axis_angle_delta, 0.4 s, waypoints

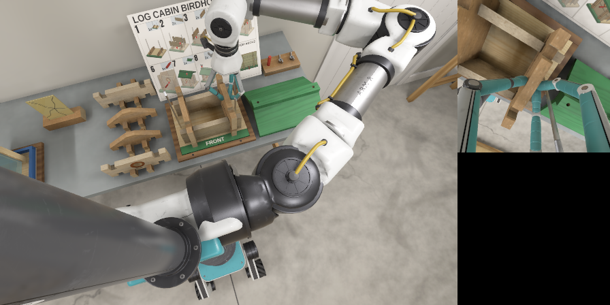R 401 -219 133, 0 2 -100, -2 -100 -2, 10, tips 0 -17 198, 4 8 196, -4 8 196. Base. Camera -38 -97 792, 35 -9 -93, -32 -95 -3

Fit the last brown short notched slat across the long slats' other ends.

position: 0.1 0.0 -1.0; rotation: 0.25 -0.97 -0.01 0.4; gripper: 0.0; thumb: 0.0 0.7 -0.2; index: -0.5 -0.5 -0.2; middle: 0.5 -0.5 -0.2
base: 0.0 0.0 0.0
